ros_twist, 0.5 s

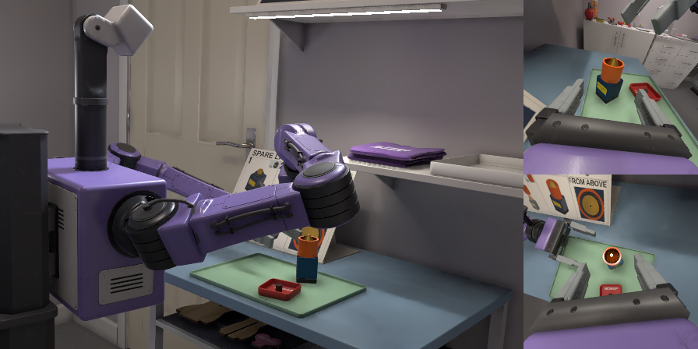R 535 -117 197, 51 31 -80, 52 -85 0, 80. L 565 -10 92, 7 -98 -20, -100 -7 -1, 92. Base. Camera -434 -1113 499, 63 76 -16, 77 -63 5

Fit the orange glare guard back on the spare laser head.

right_twist: {linear: {x: 0.000, y: 0.000, z: 0.000}, angular: {x: -0.01, y: 0.01, z: 0.00}}
right_gripper: {position: 0.080}
left_twist: {linear: {x: -0.001, y: 0.000, z: 0.000}, angular: {x: 0.00, y: 0.00, z: 0.00}}
left_gripper: {position: 0.092}
cmd_vel: {linear: {x: 0.000, y: 0.000}, angular: {z: 0.000}}
